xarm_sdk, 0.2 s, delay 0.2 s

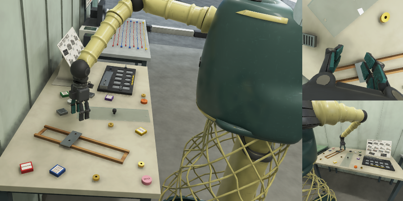R 709 85 88, 0 0 -100, -81 58 0, 63. Base. Camera 232 1157 835, 12 -87 -48, -97 -20 13
arm.set_servo_cartesian([709.1, 84.5, 88.0, 179.9, -0.3, -125.7])
arm.set_gripper_position(477)
base.move(0.0, 0.0, 0.0)

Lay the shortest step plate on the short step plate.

arm.set_servo_cartesian([701.5, 170.8, 87.4, 179.8, 0.1, -101.4])
